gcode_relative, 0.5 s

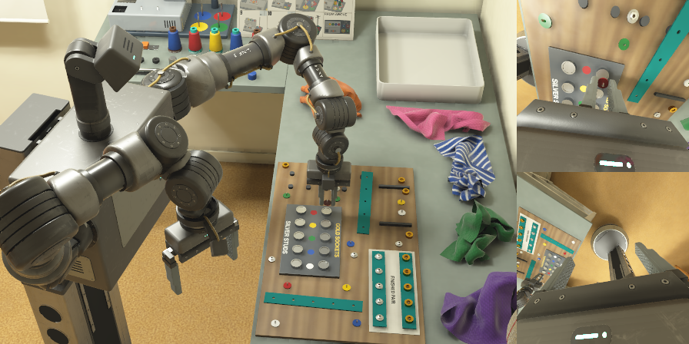R 372 -212 456, 0 0 -100, -50 -86 0, 110. L 422 420 66, 0 0 -100, 97 25 0, 19. Base. Camera 790 -994 1452, -28 70 -66, 94 35 -3

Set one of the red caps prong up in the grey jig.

T2 G91 G1 X-1.2 Y0.2 Z-20.2 A0.0 B0.0 C0.0 S15.8
